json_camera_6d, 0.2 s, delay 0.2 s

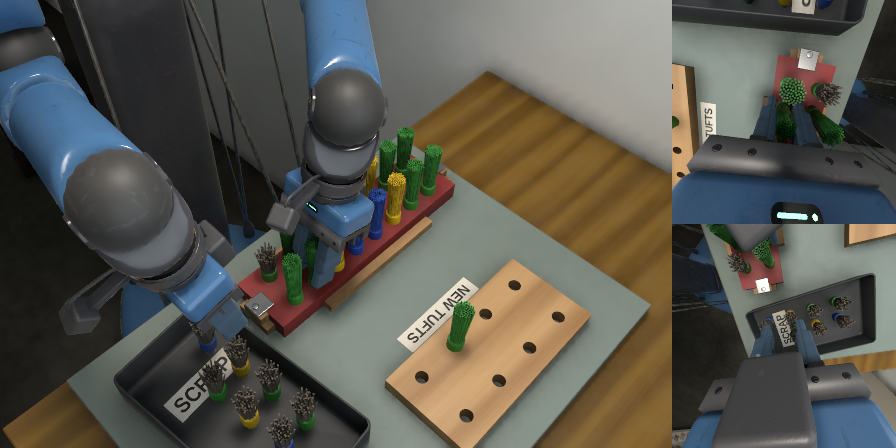R -119 88 688, 18 47 86, 70 56 -45, 33. L -27 51 813, -17 74 65, -70 -55 45, 23. Base. Camera 1549, 0 -62 -78
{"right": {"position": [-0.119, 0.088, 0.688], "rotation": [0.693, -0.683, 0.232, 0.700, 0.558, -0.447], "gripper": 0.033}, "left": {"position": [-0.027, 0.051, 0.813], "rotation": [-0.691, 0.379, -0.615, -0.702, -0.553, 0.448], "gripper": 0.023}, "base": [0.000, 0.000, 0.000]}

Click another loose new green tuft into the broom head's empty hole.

{"right": {"position": [-0.119, 0.089, 0.688], "rotation": [0.693, -0.683, 0.232, 0.700, 0.558, -0.446], "gripper": 0.033}, "left": {"position": [-0.027, 0.051, 0.814], "rotation": [-0.691, 0.379, -0.615, -0.702, -0.553, 0.448], "gripper": 0.033}, "base": [0.000, 0.000, 0.000]}
